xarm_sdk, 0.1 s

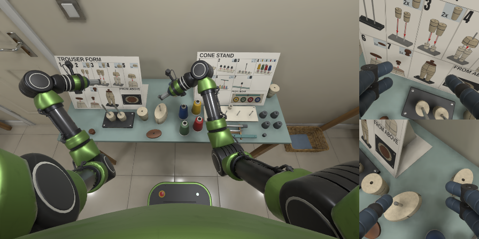R 587 72 950, 41 48 -77, 77 -64 0, 69, tips 0 -44 145, 12 43 146, -12 43 146. L 574 424 1007, 58 14 -80, 24 -97 1, 69, tips 0 44 145, 12 -43 147, -12 -42 146. Base. Camera 97 5 1595, 46 0 -89, 1 -100 0
right.set_servo_cartesian([586.9, 71.8, 949.7, 179.7, -39.3, 50.3])
right.set_gripper_position(468)
right.move_thumb(0.0, -44.0, 145.0)
right.move_index(11.5, 42.6, 146.2)
right.move_middle(-11.5, 42.5, 146.2)
left.set_servo_cartesian([573.6, 424.3, 1007.0, 179.5, -36.4, 14.1])
left.set_gripper_position(466)
left.move_thumb(0.0, 43.7, 145.3)
left.move_index(11.5, -42.5, 146.7)
left.move_middle(-11.5, -42.5, 146.4)
base.move(0.0, 0.0, 0.0)

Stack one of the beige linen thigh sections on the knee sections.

right.set_servo_cartesian([586.8, 71.4, 949.7, 179.8, -39.3, 50.3])
right.set_gripper_position(472)
right.move_thumb(0.0, -44.3, 145.0)
right.move_index(11.5, 42.9, 146.3)
right.move_middle(-11.5, 42.9, 146.2)
left.set_servo_cartesian([573.6, 423.8, 1007.3, 179.6, -36.4, 14.1])
left.set_gripper_position(470)
left.move_thumb(0.0, 44.0, 145.3)
left.move_index(11.5, -43.0, 146.7)
left.move_middle(-11.5, -43.0, 146.4)
base.move(0.0, -41.2, -0.1)
